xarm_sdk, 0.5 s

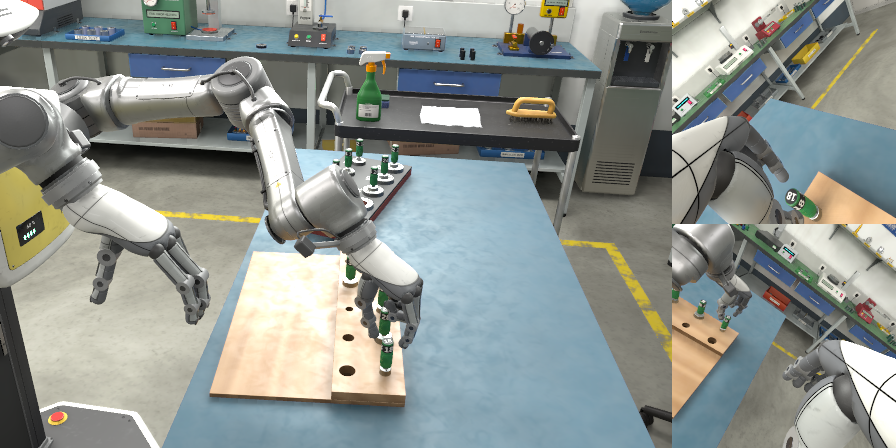R 495 -355 261, 0 0 -100, 100 0 0, 104, tips 9 -10 133, 25 112 135, 7 113 135, -11 113 131. L 776 -155 97, 4 -1 -100, -94 33 -5, 19, tips 14 -26 134, 16 -76 135, 7 -47 80, -11 -43 71. Base. Camera 795 -954 694, -12 88 -46, 99 15 3
right.set_servo_cartesian([494.6, -355.4, 261.3, -179.9, -0.1, 90.0])
right.set_gripper_position(850)
right.move_thumb(8.8, -10.0, 133.1)
right.move_index(24.9, 112.3, 134.9)
right.move_middle(6.5, 112.7, 135.3)
right.move_ring(-11.4, 113.1, 131.3)
left.set_servo_cartesian([775.6, -155.3, 97.4, -177.4, 0.1, -109.4])
left.set_gripper_position(160)
left.move_thumb(14.5, -25.8, 134.3)
left.move_index(16.4, -75.7, 135.4)
left.move_middle(6.9, -47.3, 80.0)
left.move_ring(-10.6, -43.1, 71.1)
base.move(0.0, 0.0, 0.0)

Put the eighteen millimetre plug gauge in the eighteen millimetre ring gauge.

right.set_servo_cartesian([494.5, -355.5, 261.3, -179.8, -0.1, 90.0])
left.set_servo_cartesian([775.3, -154.6, 68.7, -177.3, 0.1, -109.4])
left.set_gripper_position(65)
left.move_thumb(16.1, -33.5, 134.3)
left.move_index(16.5, -66.5, 135.5)
left.move_middle(6.7, -47.4, 79.8)
left.move_ring(-10.6, -43.8, 70.6)
base.move(0.0, 0.1, 0.0)
